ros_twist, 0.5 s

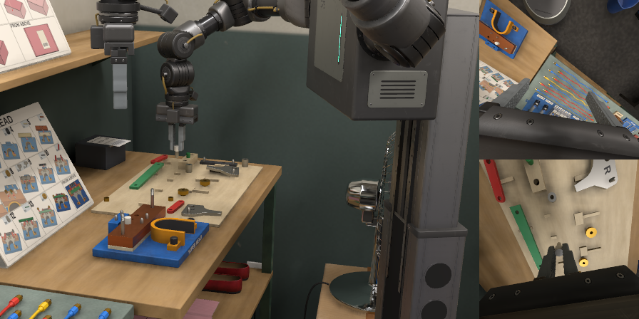R 408 -519 114, 0 0 -100, -92 40 0, 14. L 571 272 422, 0 0 -100, 0 100 0, 110. Base. Camera 580 1498 665, -17 -95 -28, -99 16 3

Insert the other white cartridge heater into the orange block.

right_twist: {linear: {x: 0.082, y: 0.259, z: 0.011}, angular: {x: 0.00, y: 0.00, z: 0.00}}
right_gripper: {position: 0.000}
left_twist: {linear: {x: 0.000, y: 0.000, z: 0.000}, angular: {x: 0.00, y: 0.00, z: 0.00}}
left_gripper: {position: 0.110}
cmd_vel: {linear: {x: 0.000, y: 0.000}, angular: {z: 0.000}}
